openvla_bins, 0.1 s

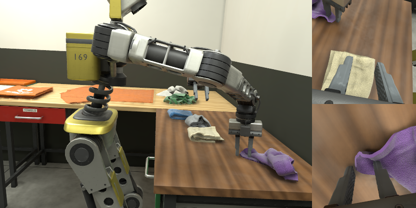R 321 179 928, 1 98 21, 96 5 -29, 31. L 198 -29 1097, -2 85 -53, -100 -4 -3, 36. Base. Camera 1184, 5 -97 -22

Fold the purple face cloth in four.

129 128 128 128 128 126 55 128 128 128 128 128 128 83 128 128 128
